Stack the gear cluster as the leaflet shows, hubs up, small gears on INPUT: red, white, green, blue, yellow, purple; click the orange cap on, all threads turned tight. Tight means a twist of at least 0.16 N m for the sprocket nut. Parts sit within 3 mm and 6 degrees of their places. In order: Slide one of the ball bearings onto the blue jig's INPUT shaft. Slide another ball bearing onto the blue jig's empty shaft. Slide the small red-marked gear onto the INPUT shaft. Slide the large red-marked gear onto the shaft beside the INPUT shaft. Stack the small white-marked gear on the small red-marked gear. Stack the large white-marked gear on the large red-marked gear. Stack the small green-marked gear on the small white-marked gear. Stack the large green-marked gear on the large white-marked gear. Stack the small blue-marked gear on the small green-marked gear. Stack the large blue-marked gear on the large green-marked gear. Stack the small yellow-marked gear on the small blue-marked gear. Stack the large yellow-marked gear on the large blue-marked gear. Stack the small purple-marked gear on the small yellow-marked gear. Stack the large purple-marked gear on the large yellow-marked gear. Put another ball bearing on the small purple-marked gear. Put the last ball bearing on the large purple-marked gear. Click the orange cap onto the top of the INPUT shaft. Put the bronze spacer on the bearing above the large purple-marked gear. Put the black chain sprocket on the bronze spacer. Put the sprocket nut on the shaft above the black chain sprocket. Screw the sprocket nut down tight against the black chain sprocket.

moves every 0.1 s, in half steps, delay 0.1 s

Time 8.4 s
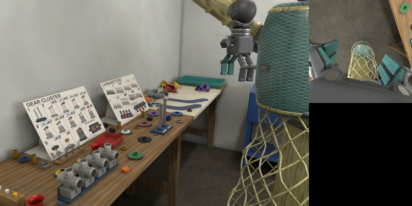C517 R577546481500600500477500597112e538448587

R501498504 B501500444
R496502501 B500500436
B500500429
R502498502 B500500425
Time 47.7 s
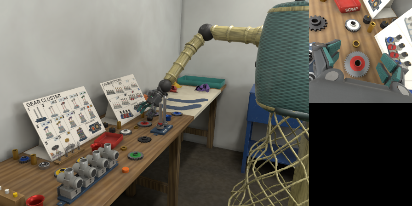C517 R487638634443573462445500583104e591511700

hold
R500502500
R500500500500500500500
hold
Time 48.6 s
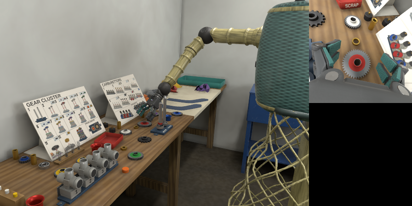C517 R487641634442572462444500583104e591514700

R498534500
R500532500
R500520500
R500510498500498500500
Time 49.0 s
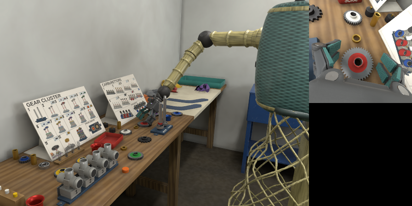C517 R486648634442572461444500583104e591521700

R500504498500496500460
R500502500500498500460
R500500500500502500460
R500500500500504500460
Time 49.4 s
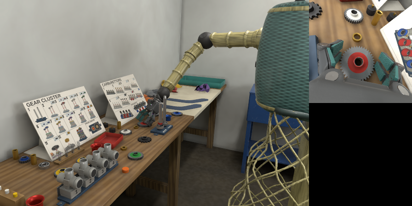C517 R486649634443572460443500582090e591522700

R500500500500502500490
R500500500500500500490
R500500498500500500490
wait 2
R502486500
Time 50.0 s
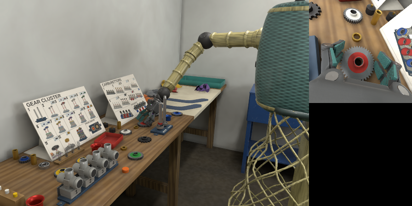C517 R486649634443572461444500583089e591522700

R502470500
R504438499
R510408499
R516390500
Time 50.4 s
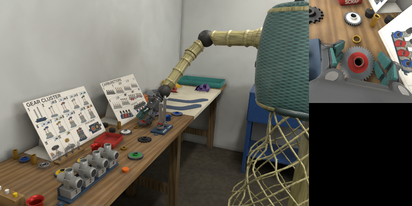C517 R487640634442572461444500583089e592511701

R518386499
R518386499
R518386499
R522390499
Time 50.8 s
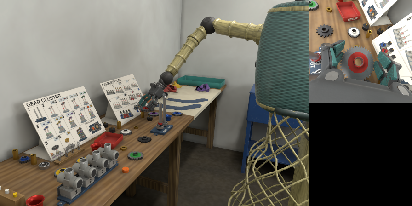C517 R491616634442572461444500583089e597487701

R526394496502500500500
R534410495
R538430496
R540452498
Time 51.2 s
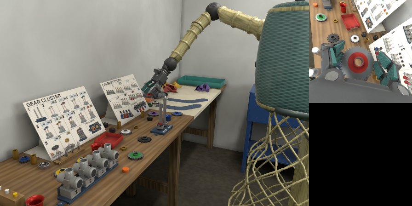C517 R497596634442572461444500583089e604469700

R538470498
R530484499
R518492499
hold
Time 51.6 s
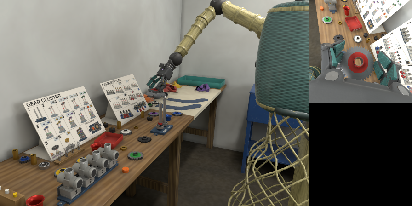C517 R504591633442572461444500583089e608464702

R504498497
hold
R502496500
hold
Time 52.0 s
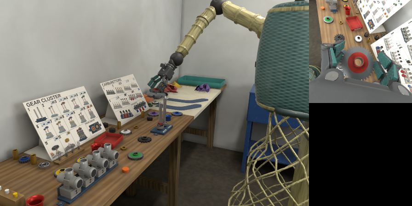C517 R505591633442572461444500583089e608465702

hold
hold
R509496491
R521496481
R535496466
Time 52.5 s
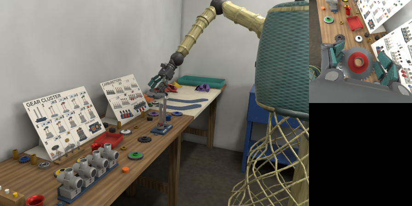C517 R507591631442572461444500583089e609464702

R546498455500500498500
R547502452
R542510459
R527518476
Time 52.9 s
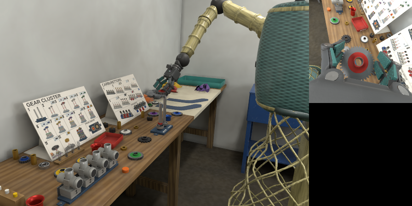C517 R516592622443572461444500583089e609464702

R511522490500498500500
R504522497
R500518500
R500516500
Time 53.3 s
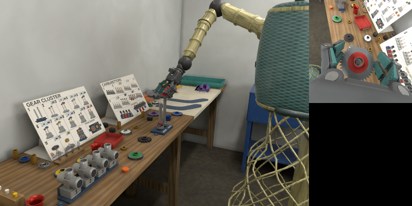C517 R517597621443572461444500583089e607469703

R502520498
R502538500
R500556500
R500572500e487580518
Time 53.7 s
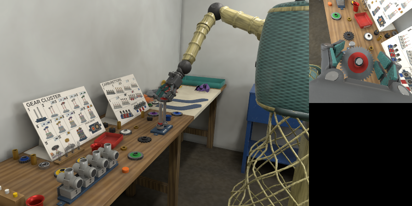C517 R517606621443572461444500583089e605477705

R502580500
R502584498
R502584498
R502580498
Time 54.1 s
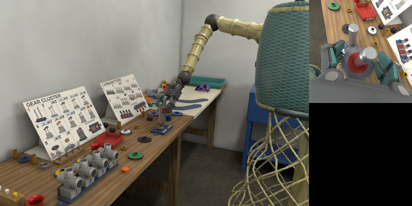C517 R517625621443572461444500583089e601496708

R502572500
R502552500
R502530498
R502512498
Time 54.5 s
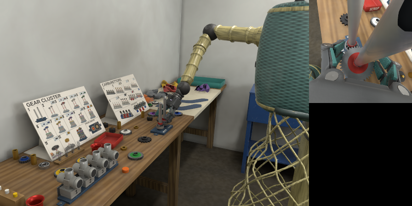C517 R517637621443572461444500583089e600509709

R500506498500500500510
R500502498500500500508
hold
hold
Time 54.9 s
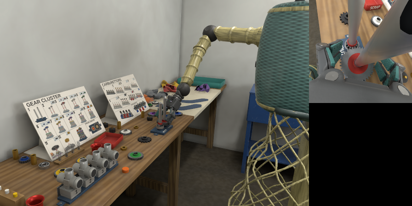C517 R517638621443572461444500583097e600510709

hold
hold
R509492505e514496512
R518482513
R534464525
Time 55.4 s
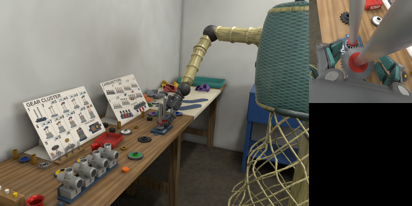C517 R519637622443572461444500583097e603509711

R547448533
R553438543500502500500
R550438551500504500500
R532454568500508500500
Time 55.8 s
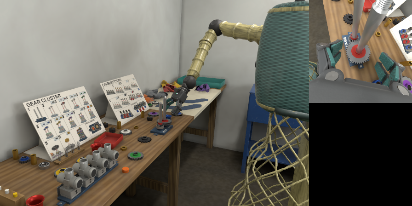C517 R530624631442572462445500584097e615497718

R513476583500514498471
R492498596500520498500
R479510602500524500500e542508524
R475514605502524500500e538514523
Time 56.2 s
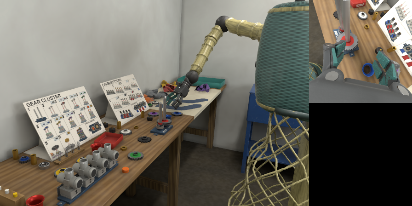C517 R529622651437572470457500590068e626494724

R475514605502524500500
R475514603500526500500
R475514601500526500500
R475514603502526500500
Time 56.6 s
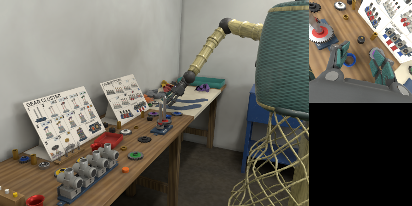C517 R524625674433572482475501597068e633497728

R475514603502524500500
R475512603500524500500
R475512603500526500500
R475514605502526500500e505514503
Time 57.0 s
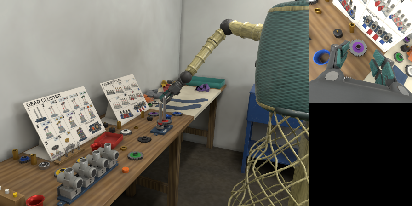C517 R519629697431572494493501600068e634499729

R475514603502524500500e500518502
R475514603500524502500e496518501
R475512603500526502500e487510496
R477512603502526500500e483514494
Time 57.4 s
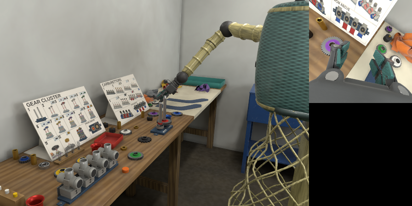C517 R513632720431572507511501599068e633502729

R475512603502526500500
R475514603502526500500
R475514601502524500500
R478512592502522500500
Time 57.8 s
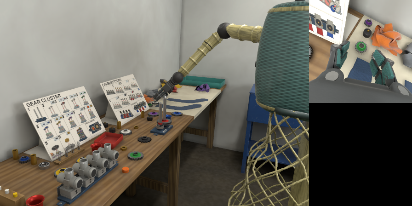C517 R508635743434572520529500596068e628505726

R480510582500522500500
R484506569500518500500
R488506552502514500500
R493504533502510500500
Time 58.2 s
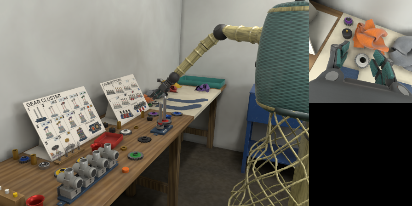C517 R504637759437572528541501591068e621508723

R494502517
R497500509
hold
hold
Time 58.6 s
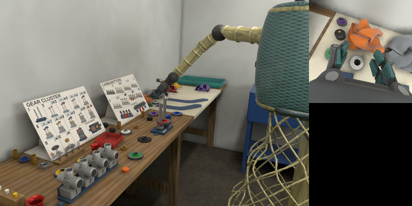C517 R504638762438572530543500590068e619508722

R500498498500502500500
hold
hold
hold
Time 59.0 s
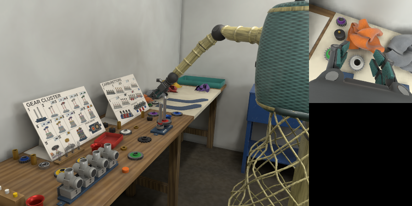C517 R504637761438572530544500590068e619508722

hold
hold
R500498498
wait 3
R500506498502500500500
R502516500
R502530500
R502538500
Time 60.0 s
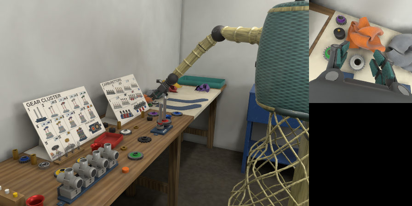C517 R504641762438572531544500590068e618511722

R502534498
R502522498500498502500
R502510500500496502500
R502504500500496500460
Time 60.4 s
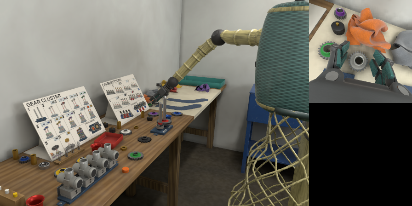C517 R504647762437572530543500590068e619518722

R500500498500500500460
R500500498500504500460
R500500498500502500490
R500500498500500500490
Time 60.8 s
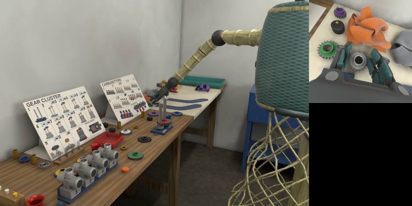C517 R504647761437572530543500590053e619518722

R500500500500500500490
hold
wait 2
R500486498
R500470498e507476503
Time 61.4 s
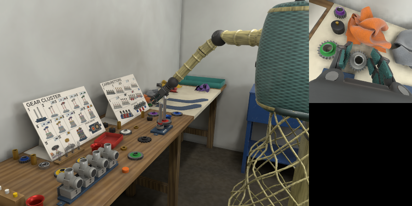C517 R504647761437572530543500590053e619517722

R500450500
R501438494500502500500
R502438473500508500500
R505446451502514500500
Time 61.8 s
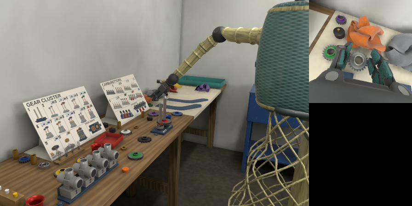C517 R505636761438572531545500589053e620506722

R507452426502520498500
R511452409500526498500e483438480
R513452399500530500500e483448480
R512454395500530500500e476452475
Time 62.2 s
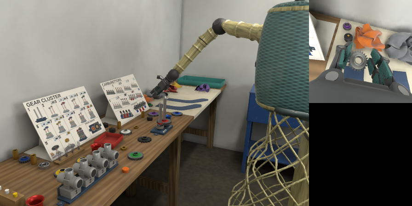C517 R506626745444572541559500581053e618493719

R513454397500530498500e469454470
R511454397500530498500
R512454395500530500500
R512454395500530500500
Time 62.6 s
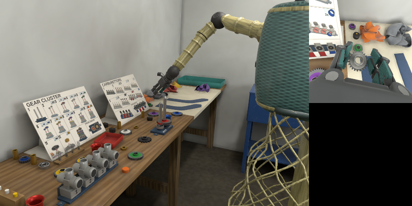C517 R509616723454572552575500566053e611484712

R513456397500530498500
R511454395500532498500e455472454
R513456399500530500500
R512458403500528500500
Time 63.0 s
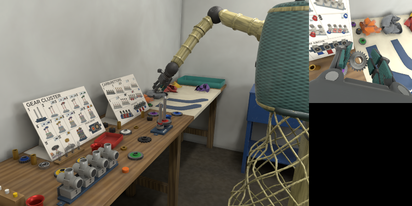C517 R512607701467572561588500548053e603477703

R511462413500526500500
R509468426502522500500
R505476441500516498500
R505480455500514498500
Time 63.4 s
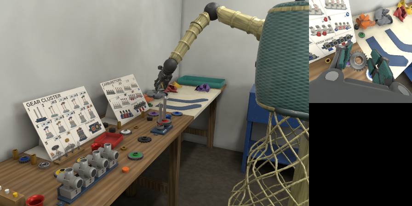C517 R514599684478572566595500532053e595473695

R503486469500510500500
R503492481
R501496492500502500500
hold
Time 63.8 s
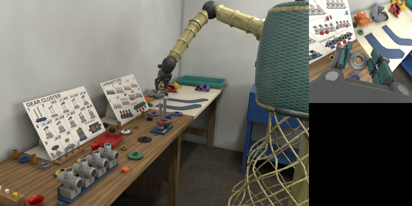C517 R515597678482572567596499527053e593472692

R500498498
hold
B500500501
B500500511
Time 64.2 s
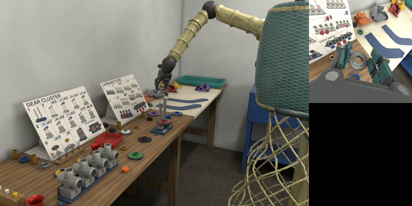C517 R515597678482572567596499526053e593472692

B500500528
R497498494 B500500544
Re498506500 B500500551
B500500547
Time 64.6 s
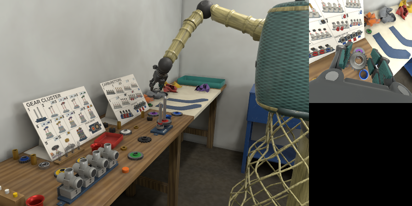C517 R501597658475572565593499537053e578472681

B500500534
B500500516
R505500505
hold
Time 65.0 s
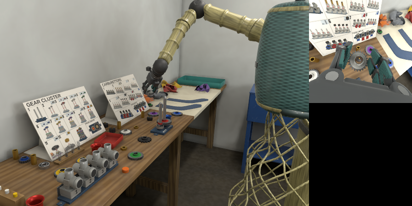C517 R495597647471572563590499543053e570473675

hold
R500498498
hold
hold
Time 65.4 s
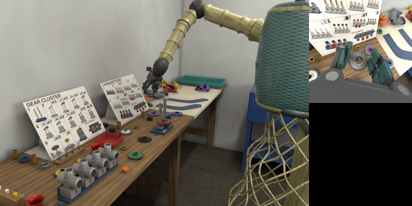C517 R495597647470572563590499543053e570473675

R504494489500504500500
R510490472500508500500
R518482445500516502500
R525476425500524500500
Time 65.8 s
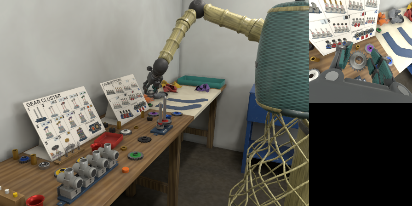C517 R497595641474572564593500537053e568472672

R529472413500528500500
R529474411500528500500
R528482417502526500500
R524492430502522498500
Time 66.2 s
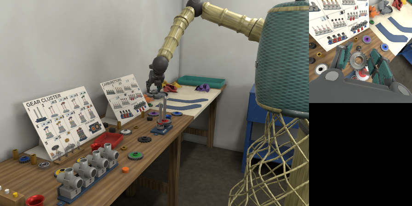C517 R503590623487572568598500518053e562471659

R518506445500518498500e479518465
R512514460498512500500e482524476
R509516476500508500500
R506510487
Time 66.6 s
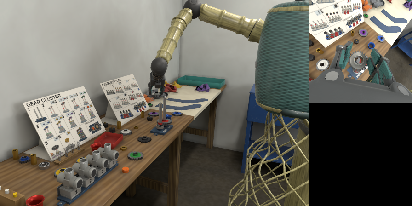C517 R506592614495572569600500508053e558475653

hold
R501500496
hold
hold
